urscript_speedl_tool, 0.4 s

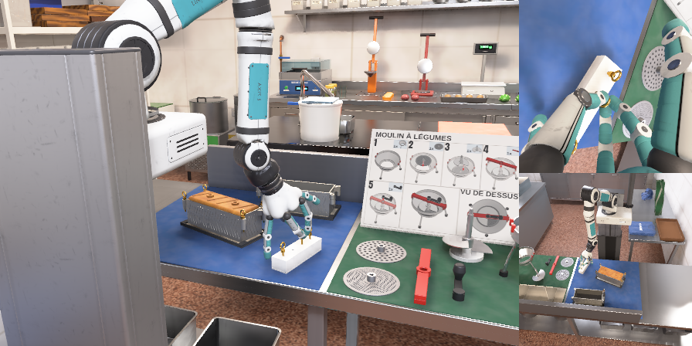R 95 482 1082, 47 86 20, 57 -12 -81, 0, tips 0 -6 145, 100 -33 139, 6 7 147, -6 8 146, -100 -32 140. Base. Camera 552, -1 29 96, 100 2 0

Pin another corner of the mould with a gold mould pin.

speedl(in_tool([0.114, 0.020, -0.100, -0.08, 0.11, 0.04]), a=5)
rq_move(218)
set_thumb([0.000, 0.000, 0.000])
set_index([-0.018, 0.006, 0.012])
set_middle([0.000, 0.000, 0.000])
set_ring([0.000, 0.000, 0.000])
set_little([0.015, 0.004, 0.008])
set_base([0.000, 0.000, 0.000])
